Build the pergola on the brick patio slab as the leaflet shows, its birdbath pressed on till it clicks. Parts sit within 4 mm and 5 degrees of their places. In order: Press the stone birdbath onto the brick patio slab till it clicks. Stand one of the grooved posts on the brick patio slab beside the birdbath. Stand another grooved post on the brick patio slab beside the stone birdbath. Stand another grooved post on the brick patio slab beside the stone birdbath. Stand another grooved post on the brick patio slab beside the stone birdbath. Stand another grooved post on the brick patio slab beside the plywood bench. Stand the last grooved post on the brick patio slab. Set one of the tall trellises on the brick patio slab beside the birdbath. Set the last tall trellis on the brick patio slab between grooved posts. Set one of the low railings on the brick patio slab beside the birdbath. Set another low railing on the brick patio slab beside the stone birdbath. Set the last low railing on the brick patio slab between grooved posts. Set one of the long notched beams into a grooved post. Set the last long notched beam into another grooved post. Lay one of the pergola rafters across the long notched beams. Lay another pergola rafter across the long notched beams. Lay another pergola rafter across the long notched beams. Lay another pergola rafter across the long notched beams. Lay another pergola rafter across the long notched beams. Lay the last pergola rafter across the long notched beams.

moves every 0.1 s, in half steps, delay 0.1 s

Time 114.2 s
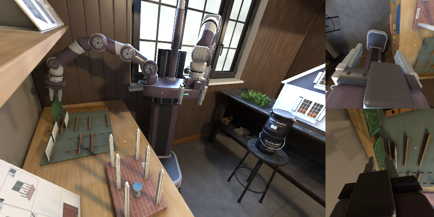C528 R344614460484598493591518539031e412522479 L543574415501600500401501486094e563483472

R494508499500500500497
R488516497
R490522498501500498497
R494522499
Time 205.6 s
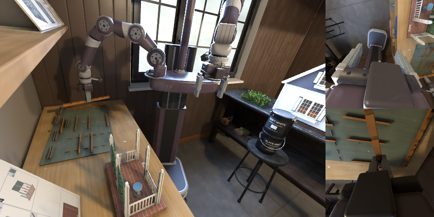C528 R389615472500600501431499573014e427498473 L555554393501600500401501486094e575463450

R554422422498472499500
R555426420499470497500
R557438416499470497500
R559448411499470497500
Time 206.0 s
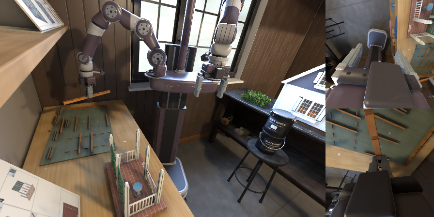C528 R401598454499600501417499555014e441481461 L555554393501600500401501486094e575463450

R562464405499470497500
R565476402499470497500
R568488402498472499500
R569494400498472499500
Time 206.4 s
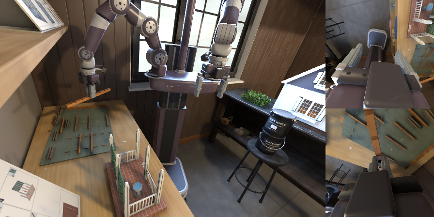C528 R414591435500600501407499536014e451475450 L555554393501600500401501486094e575463450

R569498400496472498500
R567498399496470498500
R567500399499470497500
R568500402499472497500
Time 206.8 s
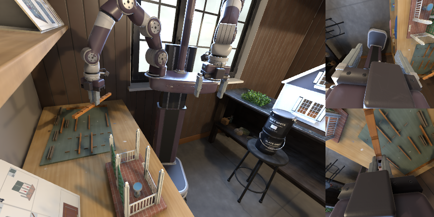C528 R427591414500600501401499517014e458476439 L555554393501600500401501486094e575463450

R569502400498472499500
R568504402496472498500
R568506402496472498500
R567508403498472499500
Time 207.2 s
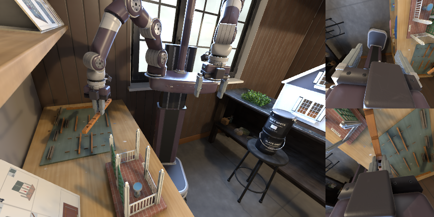C528 R439592396500600502400500499014e464478430 L555554393501600500401501486094e575463450

R568510402498472499500
R567512403498472499500
R568512402498470499500
R567512403496470498500
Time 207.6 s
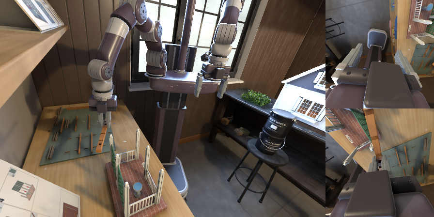C528 R452594376500600502402500480014e471485418 L555554393501600500401501486094e575463450

R565512402496472498500
R563512408498474499500
R553510423498478499500
R542508442497482501500
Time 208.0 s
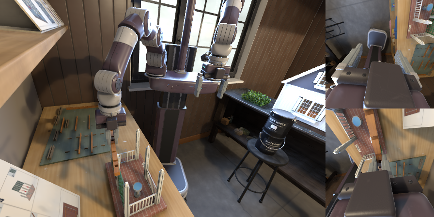C528 R467598354500600502409501458014e480498406 L555554393501600500401501486094e575463450

R523504469
R511498490
R504496502498500499500
hold
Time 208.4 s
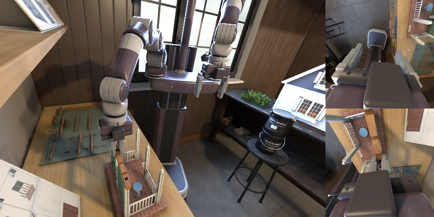C528 R471599348500600501412500453014e482500404 L555554393501600500401501486094e575463450

R501500503
R501504503
R500508504
R499512506498500499500
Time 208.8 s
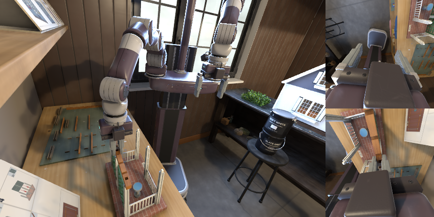C528 R471599348500600501412501453014e481501404 L555554393501600500401501486094e575463450

R500516504
R501516503
R502516501
hold
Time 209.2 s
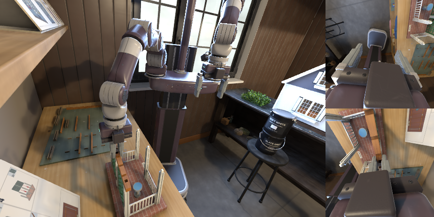C528 R471603349501600500412501453014e481503403 L555554393501600500401501486094e575463450

R503502504
hold
hold
R501500503501500498512
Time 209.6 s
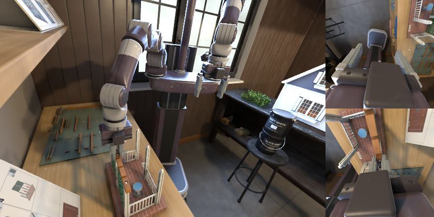C528 R471604349501600500412500453014e481503403 L555554393501600500401501486094e575463450

hold
hold
hold
R503492504
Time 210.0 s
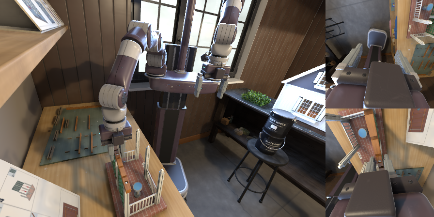C528 R470604348501600501412501453026e481504403 L555554393501600500401501486094e575463450

R501470507
R496450514499502502500
R476456542499510502500
R456476575502520501500
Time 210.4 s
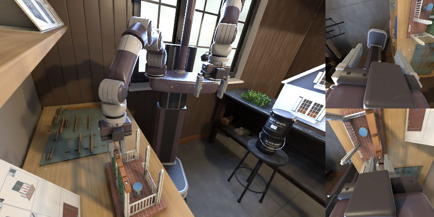C528 R470598350501600500411500454026e480497406 L555554393501600500401501486094e575463450

R443490595503526499500
R437496601501528498503
R437500603500528500500
R438500604502526501500
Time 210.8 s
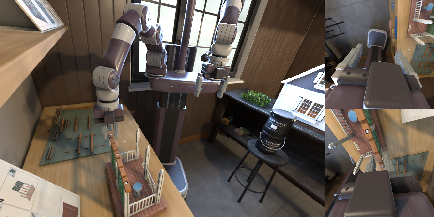C528 R459596366501600500405501469029e474489414 L555554393501600500401501486094e575463450

R439498602502526501500
R437498601502528501500e458472542 Le501502498
R437498603502528501500
R436500605502528501500
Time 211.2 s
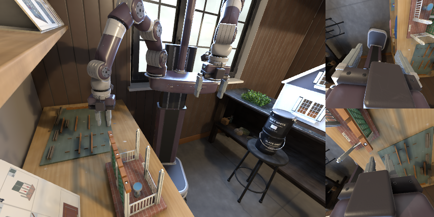C528 R444596390501600499400501491029e464481426 L555554393501600500401501486094e575464450

R436500605502528501500
R438500604502528501500
R438498605502528501500
R437498603504528502500
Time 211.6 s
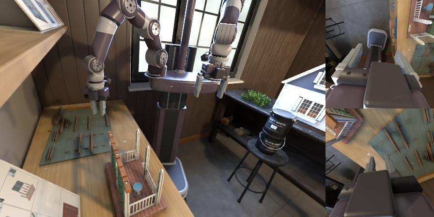C528 R431596410501600499401501511029e455478438 L555554393501600500401501486094e575464450

R436500605504528502500
R437500603502528501500
R436498605502528501500
R436498605502528501500
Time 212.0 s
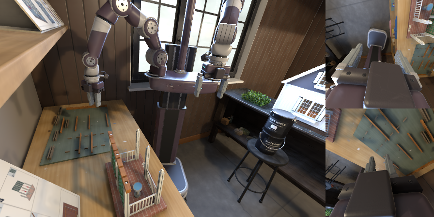C528 R419596428501600499404502528029e449478447 L555554393501600500401501486094e575464450

R438502605502528501500
R438508605502528501500
R437518601503528504500
R438530599504528502500
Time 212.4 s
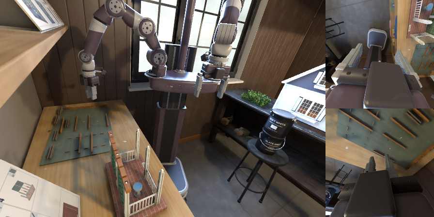C528 R404598452502600499412502548029e439482463 L555554393501600500401501486094e575464450

R442542596502528501500
R443550595502528501500
R444558591501528503500
R445560589503528504500
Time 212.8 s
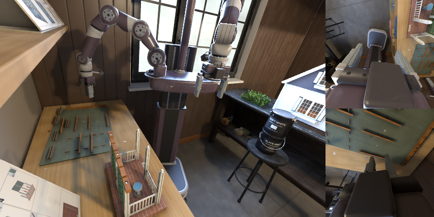C528 R392607471502600499424502565029e429493474 L555554393501600500401501486094e575464450

R448562588504528502500
R448562588502528501500
R448562588501528503500
R447562586501528503500
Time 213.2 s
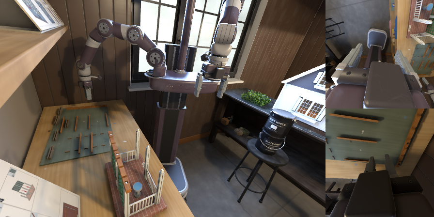C528 R381620489502600499438502579029e422509485 L555554393501600500401501486094e575464450

R447562586501528503500
R451558581503526504500
R459550569503522504500
R469538552501518503500
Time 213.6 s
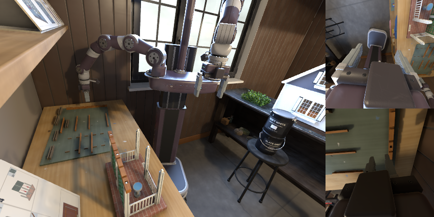C528 R371631504502600499452501588029e419525493 L555554393501600500401501486094e575464450

R484520530
R495506511501504503500
hold
R503500499502500501500
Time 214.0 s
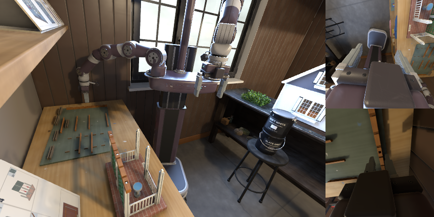C528 R367636511501600499459501591029e419536496 L555554393501600500401501486094e575464450

hold
hold
R501516498500500500494
R501536498
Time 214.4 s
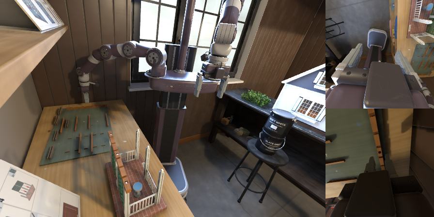C528 R367637511501600500460500591029e419536496 L555554393501600500401501486094e575464450

R503546499
R503544499
R503538499
R503532499
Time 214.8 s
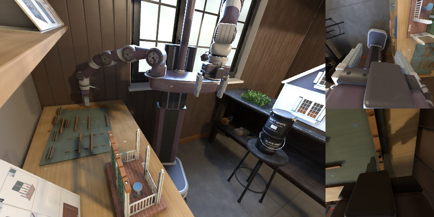C528 R367647511501600500460501591023e420549495 L555554393501600500401501486094e575464450

R503518499
R503506499
hold
R503498499499500502477
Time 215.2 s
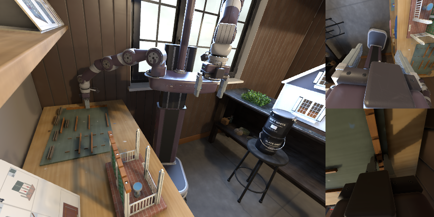C528 R367650510501600500460501591023e421553495 L555554393501600500401501486094e575464450

hold
hold
hold
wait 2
R503472499
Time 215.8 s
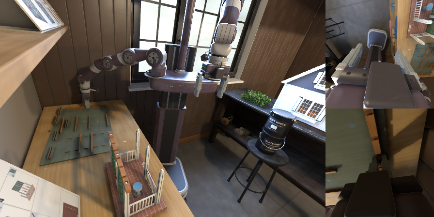C528 R367650510500600499460501591014e421552495 L555554393501600500401501486094e575464450

R504448497
R515434483500494500500
R533438467501488498500
R548434449501482498500
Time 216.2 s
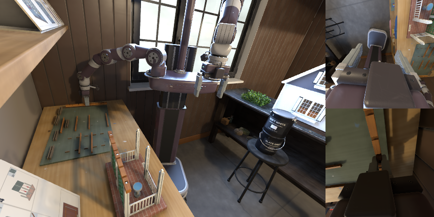C528 R368641508499600500457500590014e419534494 L555554393501600500401501486094e575464450

R558430437499478497500
R562426429499474497500
R561428431499474497500
R563428432499474497500
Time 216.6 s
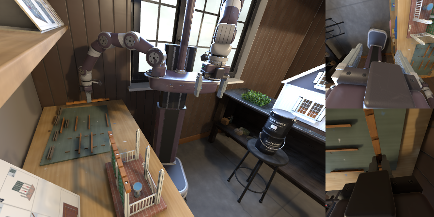C528 R379627496499600500443499582014e422511487 L555554393501600500401501486094e575464450

R563428430499474497500
R563428430499474497500
R563428430499476497500
R561428431499476497500
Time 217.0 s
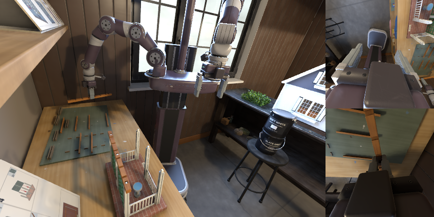C528 R390614483499600501431499572014e428497480 L555554393501600500401501486094e575464450

R563428432499474497500
R564432428499474497500
R568440426499474497500
R569452422499472497500
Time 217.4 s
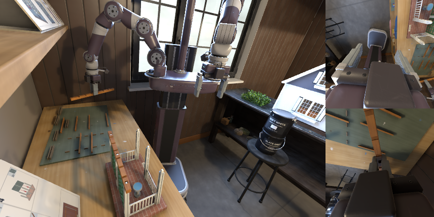C528 R405598467500600501418499557014e442479469 L555554393501600500401501486094e575464450

R573462419499472497500
R575476416499474497500
R576486414498474499500
R578494413498474499500
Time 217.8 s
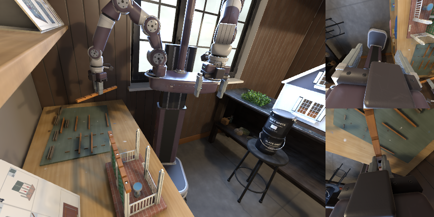C528 R419591450500600501408499540014e453472459 L555554393501600500401501486094e575464450

R578498413496476498500
R580500414497476496500
R578498413499474497500
R578498413498474499500
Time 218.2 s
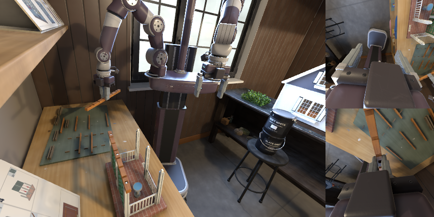C528 R433591435500600501403499526014e460471451 L555554393501600500401501486094e575464450

R580500414496474498500
R580502414497474496500
R579502416499474497500
R577504415499476497500
